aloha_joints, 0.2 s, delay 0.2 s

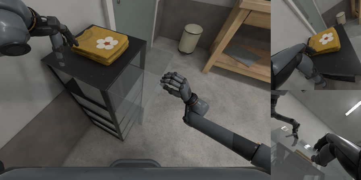R joints 3 53 -46 100 21 65 21, 468 -126 851, 48 88 -1, -2 2 100, 14, tips 17 32 123, 25 63 124, 6 63 124, -14 62 121. L joints 47 106 -31 143 79 -67 64, 480 239 1003, -1 -1 -100, -100 -1 1, 96, tips 17 13 122, 29 -106 123, 6 -107 125, -18 -107 121. Torso joints 541. Base. Head 0 55. Camera 122 1 1285, 57 0 -82, 0 -100 0
[0.813, 1.843, -0.539, 2.502, 1.387, -1.168, 1.122, 1.00, 0.017, 0.013, 0.122, 0.029, -0.106, 0.123, 0.006, -0.107, 0.125, -0.018, -0.107, 0.121, 0.057, 0.933, -0.805, 1.748, 0.368, 1.142, 0.367, 0.15, 0.017, 0.032, 0.123, 0.025, 0.063, 0.124, 0.006, 0.063, 0.124, -0.014, 0.062, 0.121, 0.541, 0.000, 0.000, 0.000, 0.001, 0.959]

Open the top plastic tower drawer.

[0.814, 1.838, -0.539, 2.502, 1.384, -1.172, 1.124, 1.00, 0.017, 0.013, 0.122, 0.029, -0.106, 0.123, 0.006, -0.107, 0.125, -0.018, -0.107, 0.121, 0.038, 0.962, -0.792, 1.757, 0.372, 1.155, 0.379, 0.00, 0.020, 0.060, 0.111, 0.023, 0.047, 0.118, 0.006, 0.054, 0.121, -0.013, 0.058, 0.120, 0.541, 0.000, 0.000, 0.001, 0.003, 0.959]
